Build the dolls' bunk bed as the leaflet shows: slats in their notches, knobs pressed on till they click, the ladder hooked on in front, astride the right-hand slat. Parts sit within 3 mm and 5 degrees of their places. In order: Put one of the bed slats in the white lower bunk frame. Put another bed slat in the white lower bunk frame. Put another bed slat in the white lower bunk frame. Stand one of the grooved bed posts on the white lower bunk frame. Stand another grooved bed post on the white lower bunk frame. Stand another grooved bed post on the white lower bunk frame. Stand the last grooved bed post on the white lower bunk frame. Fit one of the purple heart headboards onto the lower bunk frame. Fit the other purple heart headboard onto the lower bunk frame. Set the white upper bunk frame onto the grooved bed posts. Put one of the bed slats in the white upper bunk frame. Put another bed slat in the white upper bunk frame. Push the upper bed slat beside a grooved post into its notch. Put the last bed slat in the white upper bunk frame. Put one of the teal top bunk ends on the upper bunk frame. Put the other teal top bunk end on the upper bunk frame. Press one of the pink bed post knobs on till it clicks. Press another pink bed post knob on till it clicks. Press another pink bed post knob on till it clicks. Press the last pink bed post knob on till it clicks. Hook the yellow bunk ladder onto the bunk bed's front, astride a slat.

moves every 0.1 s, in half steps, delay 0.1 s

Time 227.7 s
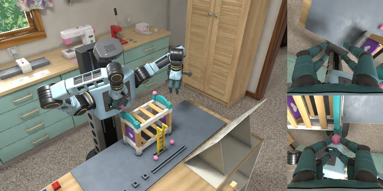C535 R464665470497596529424517437017t519485630i519519630m481504631r481494631e393635447 L539682525500600500467500405038t519527631i519473631m481473631r481527631e549657594

hold
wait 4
R498500502498498500500
R500504502494498504500
R500508502492498506500
R500510502494498504500
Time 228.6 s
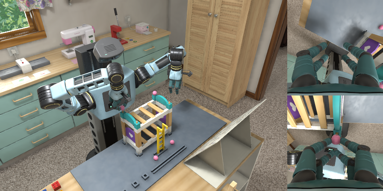C535 R464665470497596529424516437017t519485630i519519630m481504631r481494631e393635447 L539682525500600500467500405038t519527631i519473631m481473631r481527631e549657594

R500512502
R498514502
R498512502
hold
hold
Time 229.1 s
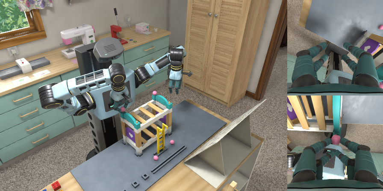C535 R464668470495596526425513435017t519485630i519519630m481504631r481494631e394635447 L539682525500600500467500405038t519527631i519473631m481473631r481527631e549657594

R498500500
hold
hold
R498508500t500509497i500482493m500481490r500519490
R498514500t500517492i500471485m500471480r500529481
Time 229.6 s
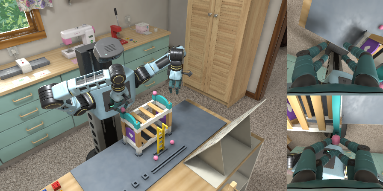C535 R464668470495596526425513435017t519485630i519519630m481504631r481494631e394635447 L539682525500600500467500405038t519527631i519473631m481473631r481527631e549657594

R498520502t500522489i500465480m500465473r500535474
R498520502
R498520502r500535474
R498516500
R500508500t500523488i500467481
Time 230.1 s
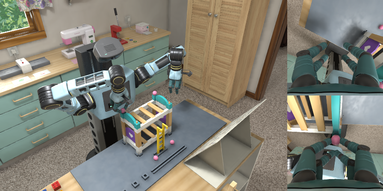C535 R464670470495597526425514436015t519486630i519517630m481504631r481494631e393636446 L539682525500600500467500405038t519527631i519473631m481473631r481527631e549657594

R500500500
R500498500
hold
hold
hold
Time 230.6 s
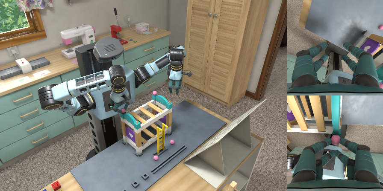C535 R464670470495596526425513436015t519486630i519517630m481504631r481494631e394636446 L539682525500600500467500405038t519527631i519473631m481473631r481527631e549657594

Rt500517492i500474487m500472481r500528482 L494488486498502504500t500506500i500494500m500494500r500506500
R498498502t500506498i500491497m500490495r500510495 L491474466498502508500m500493500r500507500
Rt500499500i500501500m500501500r500499500 L486450430498506516500t500505500
R498496500t500497500i500503500m500503500r500497500 L481430397499508524500i500497500e489436400
R498480500t500495500i500504500m500505500r500495500 L476424369497510530500
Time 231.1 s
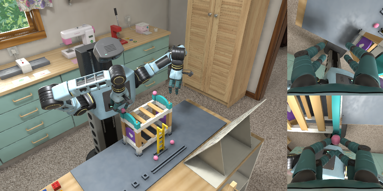C535 R464670470495596526425513435019t519484630i519519630m481506632r481492631e394636446 L538677519494600500466498406049t519533631i519468631m481467631r481533631e549654590

R496464500t500486500i500514500m500521499r500481499e504486512 L472432353497512534500
R494456498t500489501i500512501r500482500 L468454347497512536500
R490458494498500500500t500495501i500505501 L468474345497512536500
R477472473492500500500i500498501 L468490345497512536500
R461484453488502498500 L470498349497512534500
